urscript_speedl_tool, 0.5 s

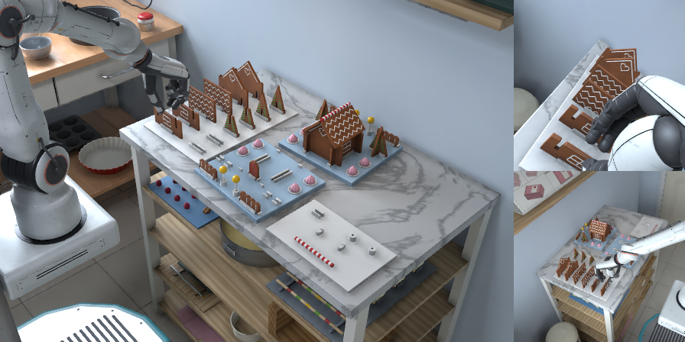R -254 935 1540, 0 100 0, 73 0 68, 19, tips 21 46 177, 33 86 178, 9 87 177, -14 57 94, -30 55 85. Base. Camera 1031, 1 61 79, 100 -1 0

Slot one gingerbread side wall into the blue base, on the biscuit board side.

speedl(in_tool([0.002, -0.001, 0.058, -0.01, -0.01, 0.01]), a=5)
rq_move(219)
set_thumb([0.000, 0.000, 0.000])
set_index([0.000, 0.000, 0.000])
set_middle([0.000, 0.000, 0.000])
set_ring([0.000, 0.000, 0.000])
set_little([0.000, 0.000, 0.000])
set_base([0.000, 0.000, 0.000])
